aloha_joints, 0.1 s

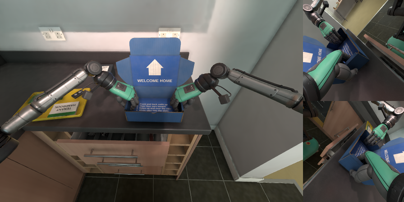R joints 73 49 -75 94 104 -63 -62, 490 -113 43, 13 2 -99, -10 99 0, 3, tips 15 41 122, 18 59 124, 3 58 124, -12 58 120, -28 60 109. L joints 54 42 -48 92 90 -78 -62, 494 123 42, 13 -1 -99, 11 99 0, 3, tips 17 -41 122, 19 -59 124, 5 -58 124, -12 -56 120, -28 -59 109. Torso joints 305. Base. Head 2 40. Camera 115 3 454, 72 3 -70, 4 -100 0
[0.943, 0.733, -0.845, 1.613, 1.573, -1.354, -1.089, 0.03, 0.017, -0.041, 0.122, 0.019, -0.059, 0.124, 0.005, -0.058, 0.124, -0.012, -0.056, 0.120, -0.028, -0.059, 0.109, 1.272, 0.855, -1.311, 1.642, 1.820, -1.100, -1.082, 0.03, 0.015, 0.041, 0.122, 0.018, 0.059, 0.124, 0.003, 0.058, 0.124, -0.012, 0.058, 0.120, -0.028, 0.060, 0.109, 0.305, 0.000, 0.000, 0.000, 0.037, 0.702]

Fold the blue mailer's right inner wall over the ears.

[0.940, 0.737, -0.842, 1.607, 1.577, -1.352, -1.096, 0.00, 0.020, -0.068, 0.108, 0.020, -0.041, 0.116, 0.004, -0.046, 0.119, -0.012, -0.052, 0.118, -0.028, -0.057, 0.109, 1.274, 0.847, -1.313, 1.635, 1.816, -1.101, -1.076, 0.00, 0.020, 0.068, 0.107, 0.020, 0.041, 0.116, 0.004, 0.048, 0.120, -0.012, 0.056, 0.119, -0.028, 0.060, 0.109, 0.305, 0.002, 0.004, 0.002, 0.036, 0.701]
